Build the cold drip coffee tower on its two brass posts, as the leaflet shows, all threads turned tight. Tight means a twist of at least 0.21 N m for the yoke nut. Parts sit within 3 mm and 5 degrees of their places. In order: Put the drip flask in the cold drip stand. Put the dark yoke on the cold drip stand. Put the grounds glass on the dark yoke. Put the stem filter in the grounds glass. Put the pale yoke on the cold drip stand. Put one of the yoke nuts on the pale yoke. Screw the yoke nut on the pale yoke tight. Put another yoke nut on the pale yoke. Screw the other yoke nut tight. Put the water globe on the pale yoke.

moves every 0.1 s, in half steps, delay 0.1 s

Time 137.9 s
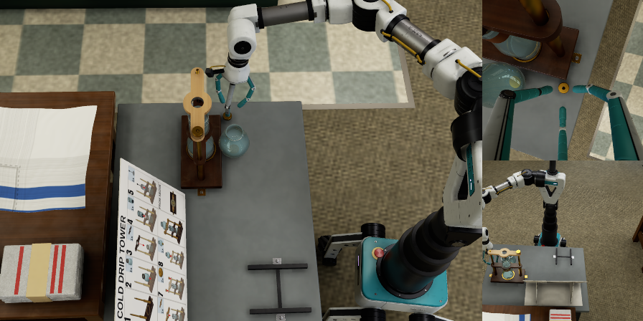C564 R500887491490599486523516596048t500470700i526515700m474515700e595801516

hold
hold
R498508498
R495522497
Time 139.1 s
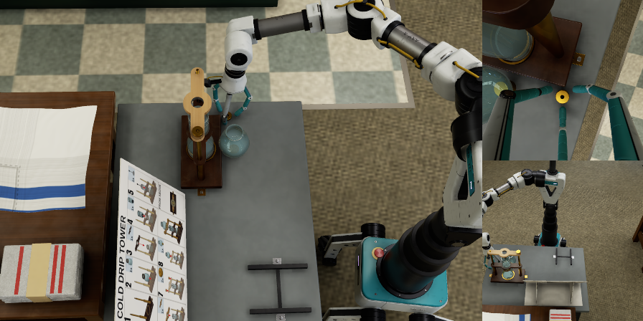C564 R498898490490599486523516596048t500470700i526515700m474515700e592806513

R503498497t500509500i492496500m508495500
Rt500512500i489494500m511493500
Rt500503500i499499500m502499500
Rt500506498i493496497m508496497
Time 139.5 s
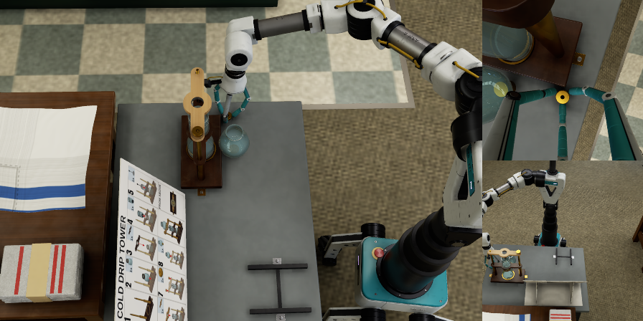C564 R498898490490599486523516596028t500480700i518511700m482510700e592806513

Rt500511496i486492495m514492495
Rt500511497
Rt500511497i486491496m515491495
hold
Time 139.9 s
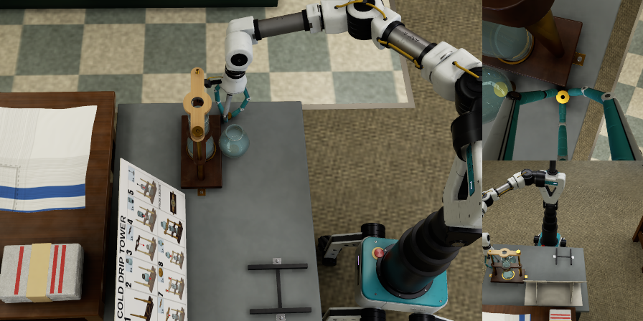C564 R498898490490599486523516596024t500482698i516510699m484509699e592806513

Rt500511497i485491495m515491495
Rm516491495
Rm516491494
Rt500512497i484490494m517491494
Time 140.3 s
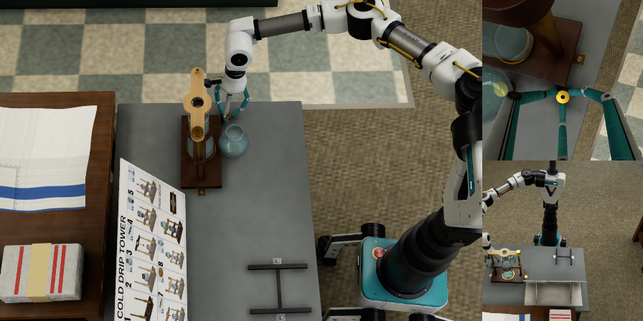C564 R498898490490599486523516596023t500482698i516510699m484509699e592806513

hold
Rt500513496
R502494498i483489493m518490493
R500482502i482489493
R496462507500498500500t500513496m519489493
